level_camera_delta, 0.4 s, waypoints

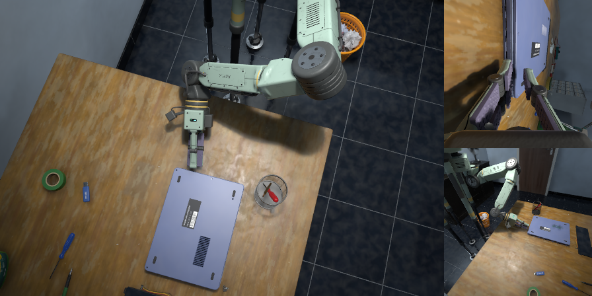R -79 1028 240, -5 41 -91, -10 -91 -41, 16. Camera 1067, 0 97 26, 100 0 0

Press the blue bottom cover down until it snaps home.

R502473485527497501484
